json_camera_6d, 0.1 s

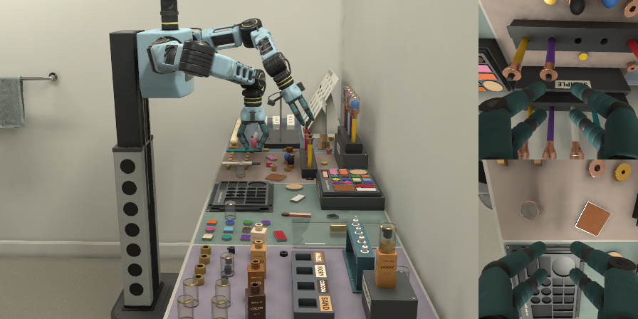R 48 -51 1931, 2 96 27, 100 0 -6, 27, tips 19 -21 131, 19 21 131, -19 22 131, -19 -21 131. L 238 -147 2032, 52 83 20, 5 -27 96, 27, tips 19 21 131, 19 -22 131, -19 -22 131, -19 22 131. Base. Camera 1424, -2 -96 -27
{"right": {"position": [0.048, -0.051, 1.931], "rotation": [0.059, -0.274, 0.960, 0.998, -0.004, -0.062], "gripper": 0.027, "thumb": [0.019, -0.021, 0.131], "index": [0.019, 0.021, 0.131], "middle": [-0.019, 0.022, 0.131], "ring": [-0.019, -0.021, 0.131]}, "left": {"position": [0.238, -0.147, 2.032], "rotation": [-0.851, 0.491, 0.185, 0.055, -0.267, 0.962], "gripper": 0.027, "thumb": [0.019, 0.021, 0.131], "index": [0.019, -0.022, 0.131], "middle": [-0.019, -0.022, 0.131], "ring": [-0.019, 0.022, 0.131]}, "base": [0.000, 0.000, 0.000]}

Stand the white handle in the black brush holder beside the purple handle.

{"right": {"position": [0.048, -0.051, 1.931], "rotation": [0.059, -0.272, 0.960, 0.998, -0.004, -0.062], "gripper": 0.026, "thumb": [0.019, -0.021, 0.131], "index": [0.019, 0.021, 0.131], "middle": [-0.019, 0.022, 0.131], "ring": [-0.019, -0.021, 0.131]}, "left": {"position": [0.235, -0.156, 2.053], "rotation": [-0.842, 0.539, 0.012, -0.154, -0.262, 0.953], "gripper": 0.028, "thumb": [0.019, 0.022, 0.131], "index": [0.019, -0.023, 0.131], "middle": [-0.019, -0.022, 0.132], "ring": [-0.019, 0.022, 0.131]}, "base": [0.000, 0.000, 0.000]}
